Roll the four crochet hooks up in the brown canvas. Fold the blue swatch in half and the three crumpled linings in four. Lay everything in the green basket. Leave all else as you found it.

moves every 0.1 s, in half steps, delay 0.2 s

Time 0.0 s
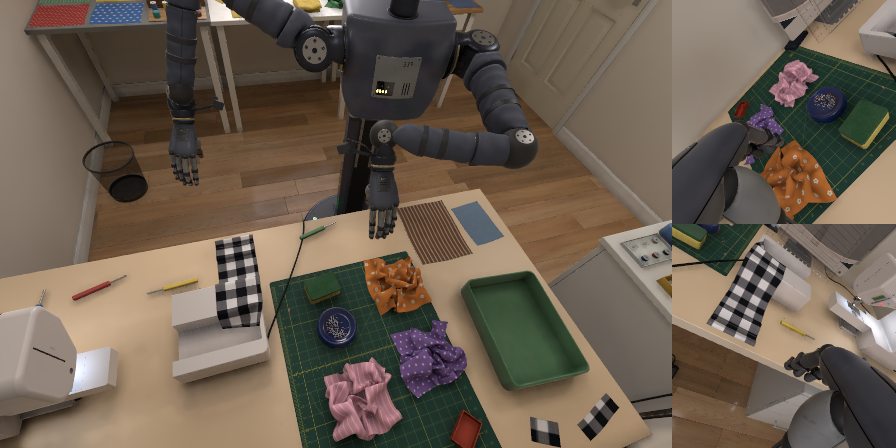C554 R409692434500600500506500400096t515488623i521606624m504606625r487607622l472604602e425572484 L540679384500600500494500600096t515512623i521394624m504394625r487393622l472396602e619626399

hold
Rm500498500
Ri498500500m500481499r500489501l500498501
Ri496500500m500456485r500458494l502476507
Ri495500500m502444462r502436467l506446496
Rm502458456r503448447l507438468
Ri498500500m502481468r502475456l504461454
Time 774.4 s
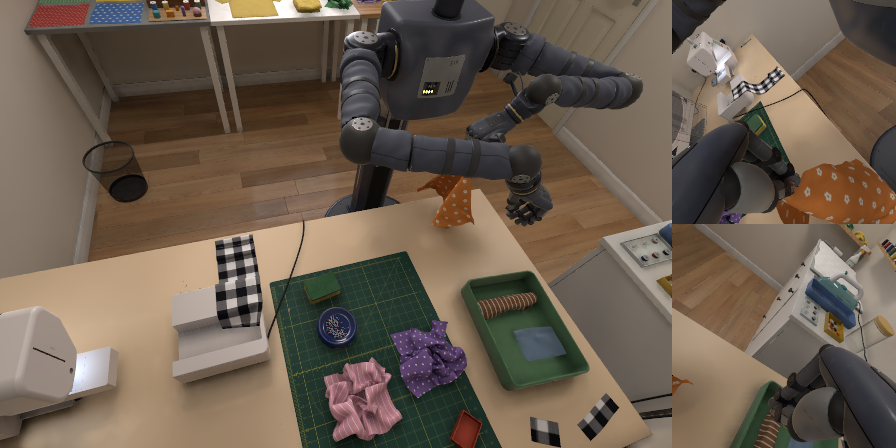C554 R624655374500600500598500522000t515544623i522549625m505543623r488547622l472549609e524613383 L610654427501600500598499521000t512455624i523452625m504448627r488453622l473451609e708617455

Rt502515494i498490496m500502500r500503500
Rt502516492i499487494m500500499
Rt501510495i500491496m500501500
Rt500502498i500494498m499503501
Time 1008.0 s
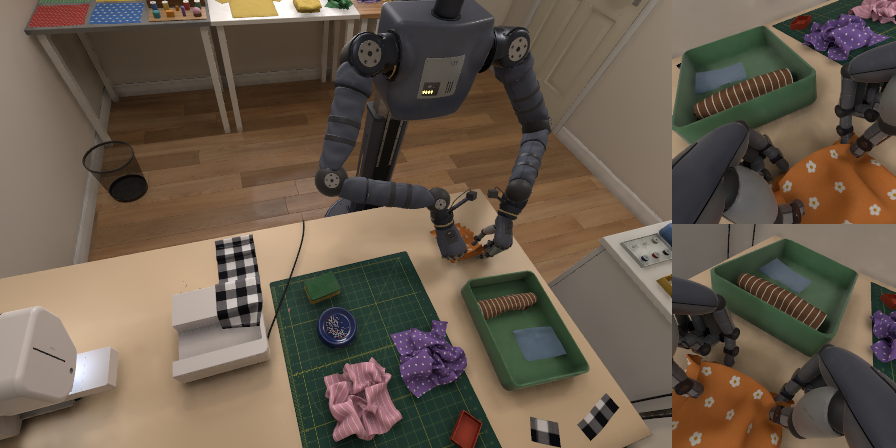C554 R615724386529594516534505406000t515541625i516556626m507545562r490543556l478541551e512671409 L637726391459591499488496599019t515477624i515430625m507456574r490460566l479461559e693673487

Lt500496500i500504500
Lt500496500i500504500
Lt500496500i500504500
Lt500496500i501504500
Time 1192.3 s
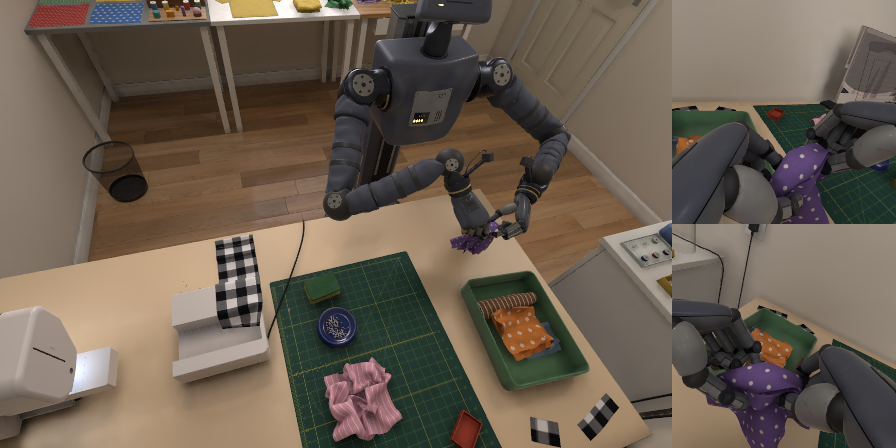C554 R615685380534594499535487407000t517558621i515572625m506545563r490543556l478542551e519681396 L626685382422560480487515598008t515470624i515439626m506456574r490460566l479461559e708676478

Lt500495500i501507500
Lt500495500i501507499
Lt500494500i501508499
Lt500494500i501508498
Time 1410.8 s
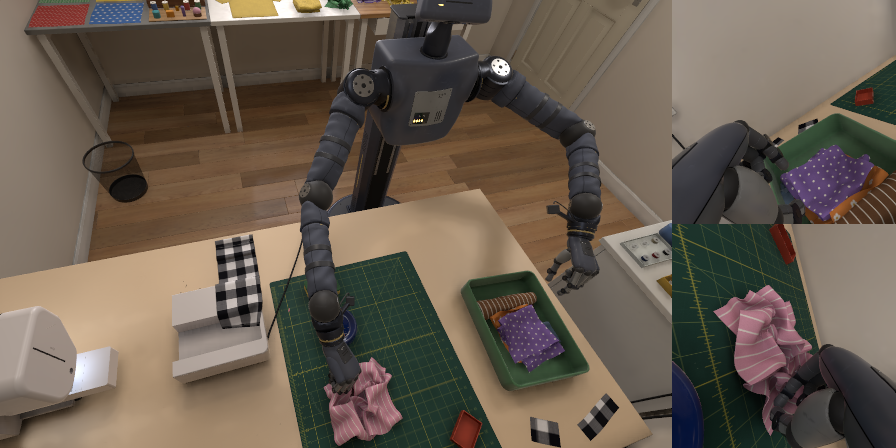C554 R519726288475589462576493435000t515535624i516557625m506544574r490540566l479539559e502677398 L666694345475591466497534594022t515478624i515427626m507456575r490459566l478461559e707658459

R502500490t500501500i500499500m499500500r500500499l500500501
R502500490498498501500t501507498i501494498m500500499r500500499l500500499
R502500490496498502500t501511496i502490496m500500497r500500497l500500498
R499502494497500504500t499497501i499504501m500500501r500500501l500500501
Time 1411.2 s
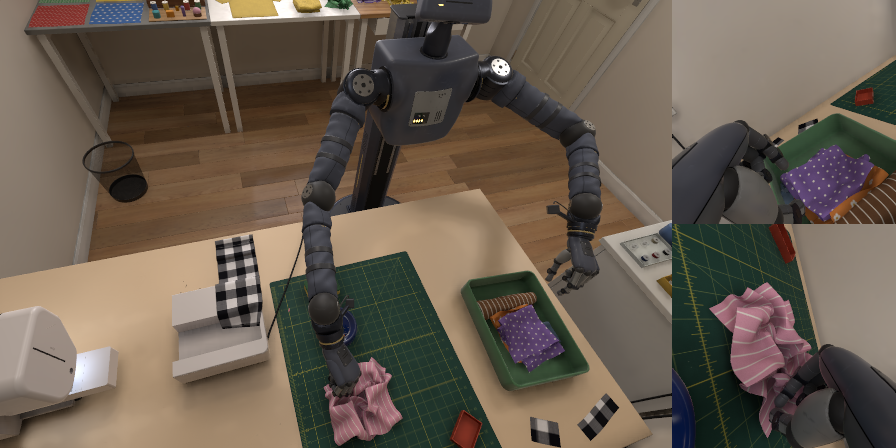C554 R520726286475588460576493436000t516537623i516555624m506544574r490540565l479539559e504676396 L666694345475591466497534594022t515478624i515427626m507456575r490459566l478461559e707658459

R500506496l500500501
R501508497498500501500m500500502r500500502
R500508500
R498508501
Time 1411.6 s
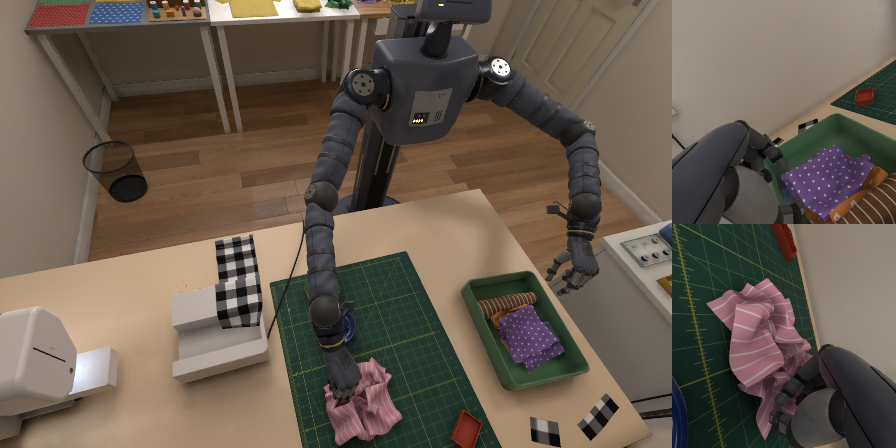C554 R520727284474587459577493436000t515535624i516558625m506544575r490540566l478539560e506676396 L666694345475591466497534594022t515478624i515427626m507456575r490459566l478461559e707658459

R500506500
hold
R500504500t501500500
hold
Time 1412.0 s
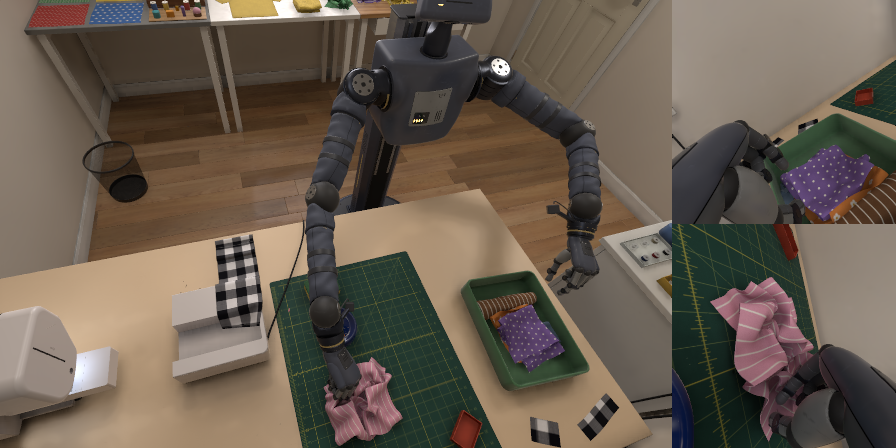C554 R520728285474587459577493436002t514534624i516558625m506544574r490540566l478539560e506676396 L666694345475591466497535594022t515478624i515427626m507456575r490459566l478461559e707658459

hold
Rt502494500i499506500
Rt502487500i499511500
Rt502485500
Rt503485501
Rt503489501
Rt503492501
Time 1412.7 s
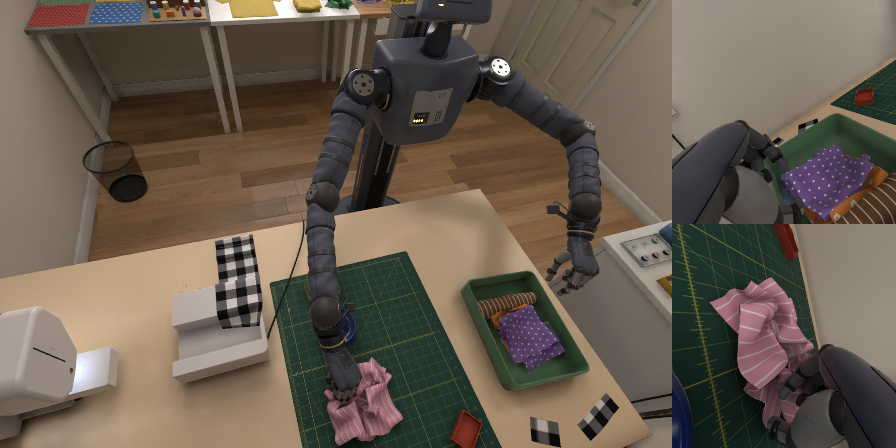C554 R520728284474587458577493436013t514528623i515567625m506544574r490540566l478539560e506676396 L666694345475591466497534594022t515478624i515427626m507456575r490459566l478461559e707658459

hold
Rt503495501
hold
Rt503496501
Rt504497501
hold
Rt504498501
Rt504498501
Rt504499501
hold
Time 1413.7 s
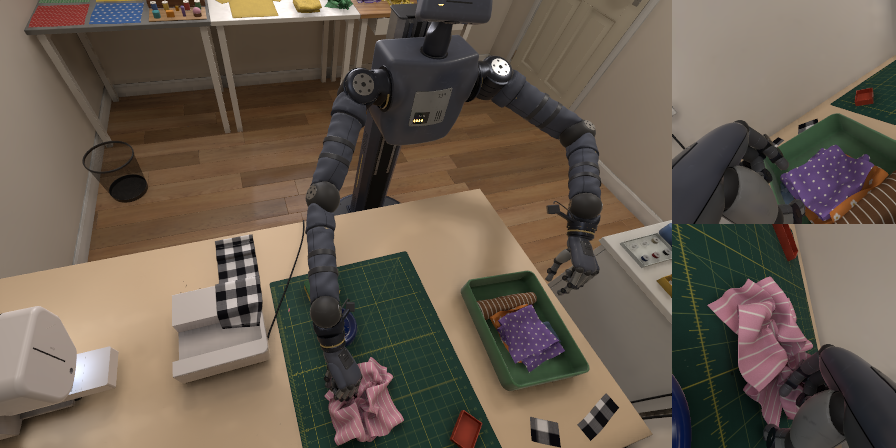C554 R520728284474587458577493436019t515522625i515569625m506544574r490540566l478539560e506676396 L666694346475591466497535594022t515478624i515427626m507456575r490459566l478461559e707658459

hold
R498502501t504494500i500505500
R498496501
R498488501t503493500
R498478501
R501468502t498501500
R501464502t497503500
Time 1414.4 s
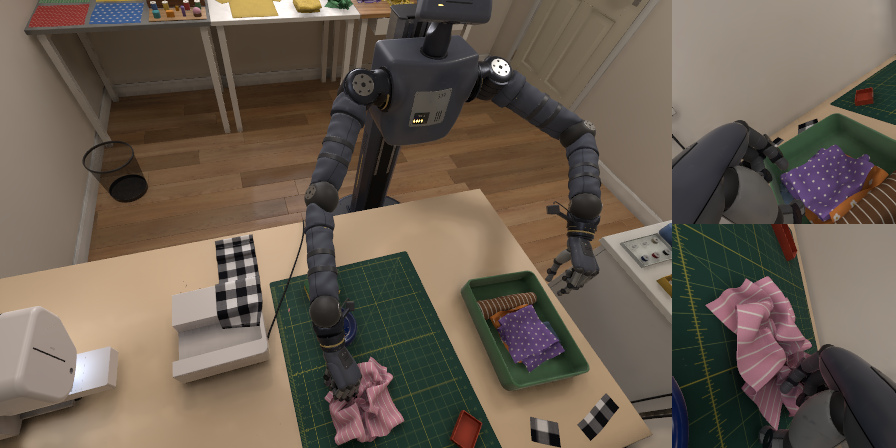C554 R519726285474587459577493436027t518516625i515574625m506544574r490540566l478539560e505675396 L666695345475591466497534594022t515478624i515427626m507456575r490459566l478461559e707658459

R504472503504498500500
R510480502508496498500
R522486504510494497500
R530490509510494497500
